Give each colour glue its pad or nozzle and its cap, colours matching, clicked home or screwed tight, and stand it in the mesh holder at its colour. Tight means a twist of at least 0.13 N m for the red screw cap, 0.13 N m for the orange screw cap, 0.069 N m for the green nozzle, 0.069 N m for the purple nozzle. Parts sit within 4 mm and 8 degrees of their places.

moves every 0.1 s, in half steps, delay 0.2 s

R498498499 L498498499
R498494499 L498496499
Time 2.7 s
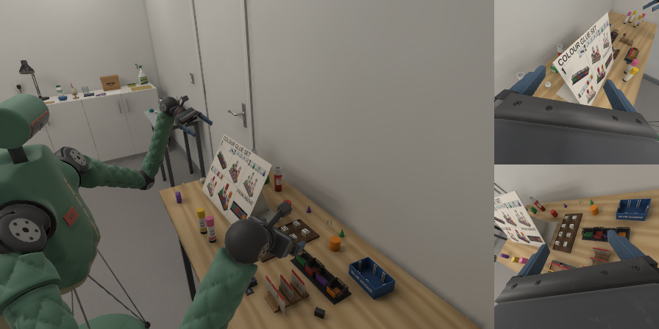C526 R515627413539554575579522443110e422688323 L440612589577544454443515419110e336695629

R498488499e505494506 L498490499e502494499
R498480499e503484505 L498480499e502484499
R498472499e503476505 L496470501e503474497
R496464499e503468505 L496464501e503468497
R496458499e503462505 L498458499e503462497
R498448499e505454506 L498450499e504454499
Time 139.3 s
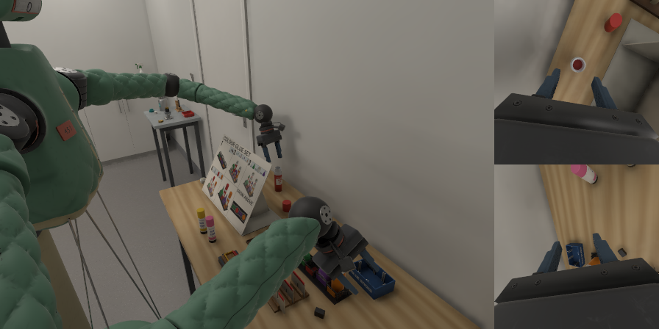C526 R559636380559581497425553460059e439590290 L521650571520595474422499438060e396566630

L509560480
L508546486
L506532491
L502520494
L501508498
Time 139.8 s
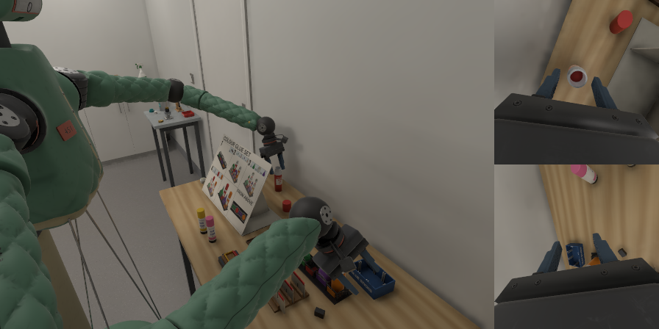C526 R559637380559581497425553460059e439590290 L524663567521594475422500437060e400571626

hold
hold
L498496499500500500472
hold
hold
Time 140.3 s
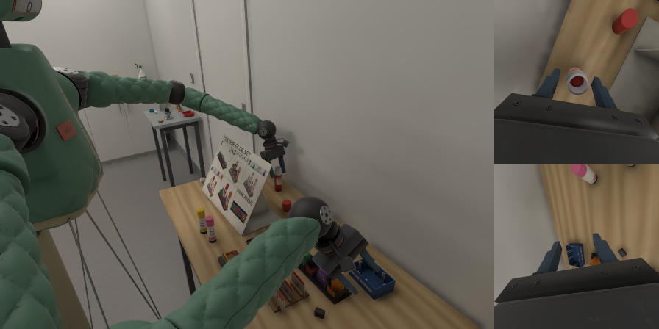C526 R559637380559581497425553460059e439590290 L525666566521594475422500437060e401573625

hold
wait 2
L498486501
L498472499
L499456498
L498450491
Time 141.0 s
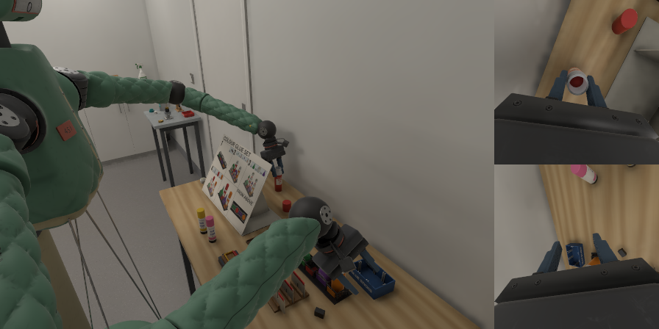C526 R559637380559581497425553460059e439590290 L525665566521595475422500437035e401573625

L505446474500498500500
L511442449500496500500e538482483
L521436421500492500500
L524432403500490500500
L527432389500490500500
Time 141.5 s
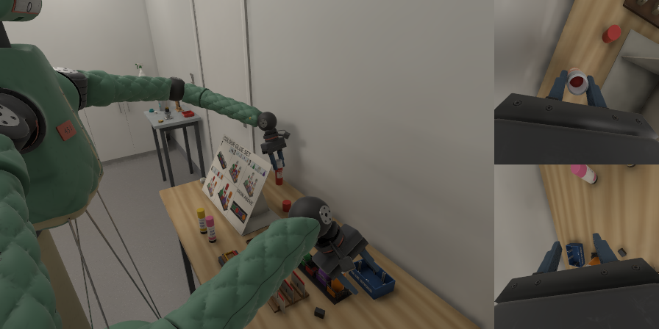C526 R559636380559581497425553460059e439589290 L527652559521595475424500435035e405567625

L526436385500488500500
L523444380500488500500e581492445
L521456381500488500500e579490442
L520460377500488500500
L521466375500486500500
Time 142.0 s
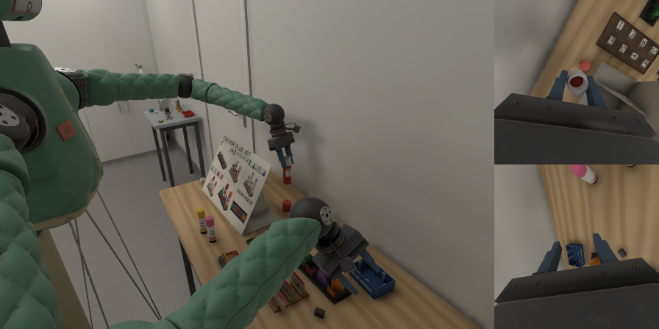C526 R559637380559581497425553460059e439590290 L533638533523595478430500428035e417564617

L520470377499486498500
L519476373499486498500
L514482376500486500500e579504411
L513484371500488500500e579502405
L511490373500488500500e573504403
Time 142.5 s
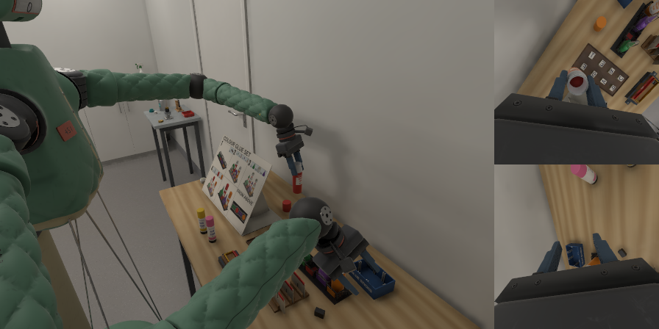C526 R559637380559581497425553460059e439590290 L539630501526594480439500421035e436563601

L509496372498488499500
L507502373499488498500
L503510372501490498500
L500518376500490500500
L499528378500492500500
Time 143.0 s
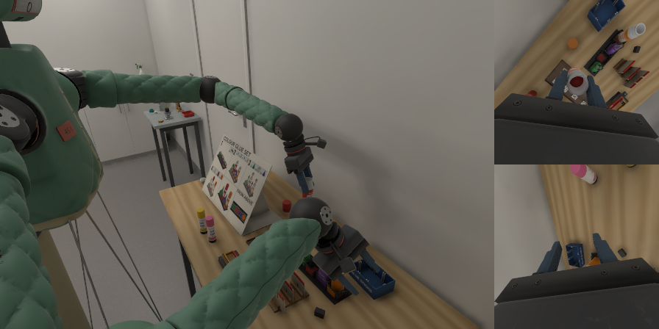C526 R559637380559581497425553460059e439590290 L543630463528594484449500414035e456564573

L497542394500492500500
L497554418501494498500
L496564453e512540439
L496566482e504538460
L498552499498500499500
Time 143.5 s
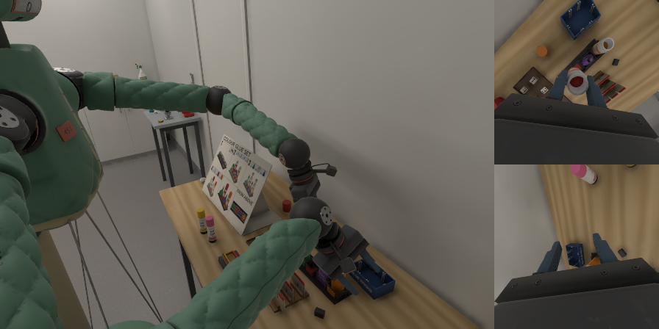C526 R559637380559581497425553460059e440590290 L543641436529595486455501411035e463572552

L499534504
L497514503
L496502501
hold
L498496501
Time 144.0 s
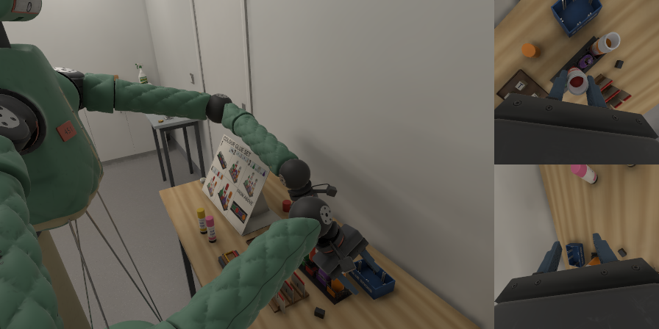C526 R559637380559581497425553460059e439590290 L543652435529595486455500411035e462576551

hold
L499504504
L499514504
L499532502
L499544502
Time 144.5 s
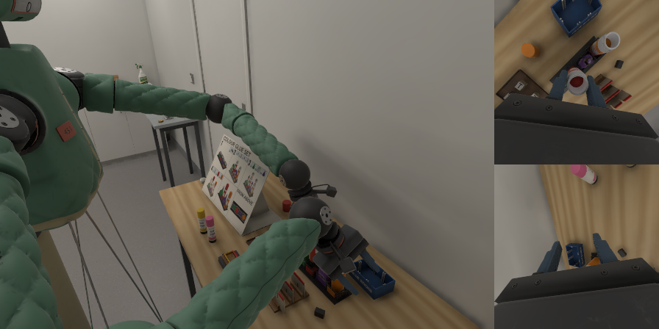C526 R559637380559581497425553460059e439590290 L543653435529595486455500411035e462577550

L498546501
L496536501
L498522501
L498514501
hold
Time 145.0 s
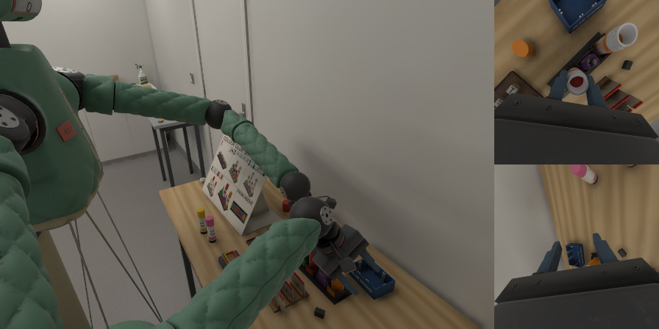C526 R559637380559581497425553460059e439590290 L544662436529595486455500411035e461582549

hold
hold
hold
L498496501500500500512
hold
hold
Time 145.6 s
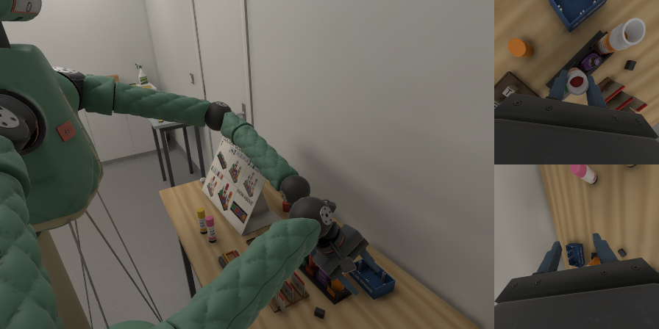C526 R559637380559581497425553460059e439590290 L544665436529594486455500411035e461583548

hold
L496490501
L496480501
L498460501
L498440501
